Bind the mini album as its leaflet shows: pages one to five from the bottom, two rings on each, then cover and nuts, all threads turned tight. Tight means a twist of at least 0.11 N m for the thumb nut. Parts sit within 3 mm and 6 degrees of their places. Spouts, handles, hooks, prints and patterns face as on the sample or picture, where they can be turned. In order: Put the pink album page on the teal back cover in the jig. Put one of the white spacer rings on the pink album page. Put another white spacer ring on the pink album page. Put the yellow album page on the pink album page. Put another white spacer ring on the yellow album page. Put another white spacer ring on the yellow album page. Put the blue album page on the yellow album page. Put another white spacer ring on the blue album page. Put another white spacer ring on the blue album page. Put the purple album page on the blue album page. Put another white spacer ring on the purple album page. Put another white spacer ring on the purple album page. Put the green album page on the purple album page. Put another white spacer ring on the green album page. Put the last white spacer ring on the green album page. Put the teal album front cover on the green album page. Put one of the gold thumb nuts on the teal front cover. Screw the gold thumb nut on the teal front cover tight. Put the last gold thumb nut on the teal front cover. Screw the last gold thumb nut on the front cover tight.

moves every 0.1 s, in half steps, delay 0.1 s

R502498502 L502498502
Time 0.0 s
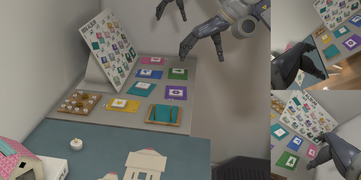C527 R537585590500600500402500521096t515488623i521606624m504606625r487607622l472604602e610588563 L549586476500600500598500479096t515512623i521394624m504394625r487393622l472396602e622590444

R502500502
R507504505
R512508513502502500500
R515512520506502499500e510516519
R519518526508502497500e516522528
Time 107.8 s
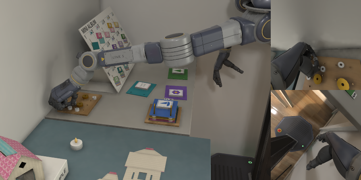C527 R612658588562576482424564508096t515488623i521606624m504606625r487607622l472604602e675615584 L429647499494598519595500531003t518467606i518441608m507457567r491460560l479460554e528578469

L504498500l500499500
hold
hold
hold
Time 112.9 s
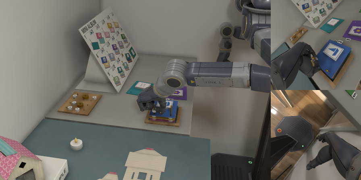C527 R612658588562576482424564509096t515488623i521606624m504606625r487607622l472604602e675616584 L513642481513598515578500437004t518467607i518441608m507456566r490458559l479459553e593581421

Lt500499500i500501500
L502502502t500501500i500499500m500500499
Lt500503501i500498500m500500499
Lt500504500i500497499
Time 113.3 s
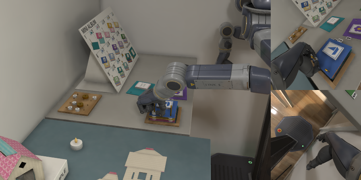C527 R612658588562576482424564509096t515488623i521606624m504606625r487607622l472604602e674616584 L513643481513598515578500437006t518469607i518440608m507456565r490458559l479459553e593581421

L500498502t500504501i500496500
Lt500503500
Lm500500501
hold
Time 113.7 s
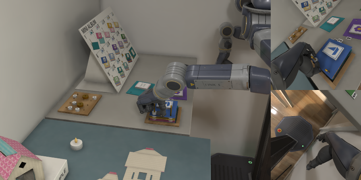C527 R612658588562576482424564509096t515488623i521606624m504606625r487607622l472604602e674616584 L513643481513598515578500437012t518473607i518436608m507456566r490458559l479459553e593581421

Lt500499500i500499500m500500504r500500502l500501502
Lm500500506l500501504
Li499499500m500500506
Lm500500505r500500502l500501504
L502496502t500499499
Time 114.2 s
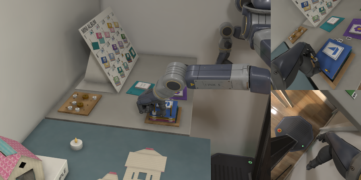C527 R612658588562576482424564509096t515488623i521606624m504606625r487607622l472604602e674616584 L513643481513598515578500437011t518472607i517435608m507456573r490458561l478461557e593581421

L502484502498500502500r500500502l500500502
L502466502r500500502l501500501
L500442502496498502500
L494428503497496504500t499501500i500499500r500500502e497452494
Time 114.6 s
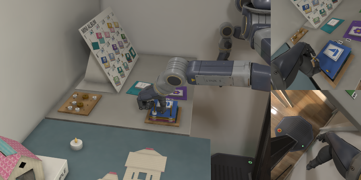C527 R612658588562576483424564509096t515488623i521606624m504606625r487607622l472604602e674616584 L513636481511598514578500437010t518471606i517435608m507456574r490459564l479461559e594577420

L470444506497484504500
L445470511494472503500r500501501
L431490513494464501500t500501500r500501501
L427498513496462502500
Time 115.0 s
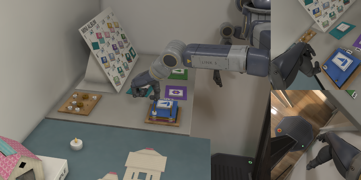C527 R612658588562576483424564509096t515488623i521606624m504606625r487607622l472604602e675616584 L502628483507599511588499453012t517472606i517434608m507456574r490459565l479461560e585568420

L427498515496462502500e430466517
L429498513494460503500e428466521
L429498515494460503500e427476527
L427498515496460502500e427488531
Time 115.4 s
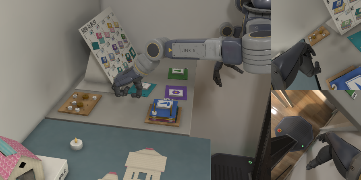C527 R612658588562576483424564509096t515488623i521606624m504606625r487607622l472604602e675616584 L486628485502600509598499480012t517472606i517434608m507456574r490460566l479461560e569562425

L427498513494460503500e426496537
L427498513494462501500e423498546
L429498515494462501500e428498549
L429496515494460501500e427500557
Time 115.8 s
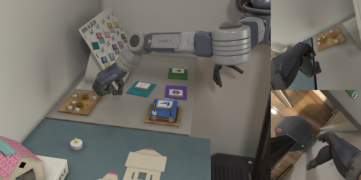C527 R612658588562576483424564509096t515488623i521606624m504606625r487607622l472604602e674616584 L469628488500600506600499509012t517472606i517434608m507456574r490460566l479461560e552561435

L429498513494460501500e429502563
L427498513496462500500e430504571
L427500513496462499500
L431502513494464499500
